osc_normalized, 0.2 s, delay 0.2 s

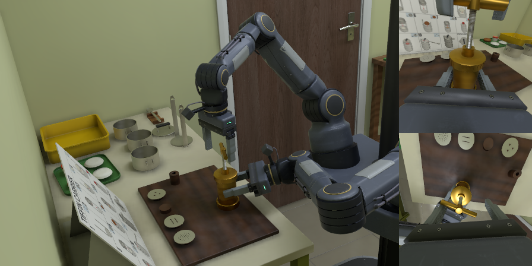R 490 -110 189, -1 0 -100, 23 -97 0, 93. L 483 -96 74, 88 -41 -24, -42 -91 0, 57. Base. Camera 932 917 786, -32 -84 -43, -91 40 -10

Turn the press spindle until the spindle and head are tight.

[-0.008, -0.228, -0.004, 0.004, -0.004, -0.011, -0.70, 0.000, 0.000, 0.000, 0.000, 0.000, 0.000, 0.18, 0.000, 0.000, 0.000]
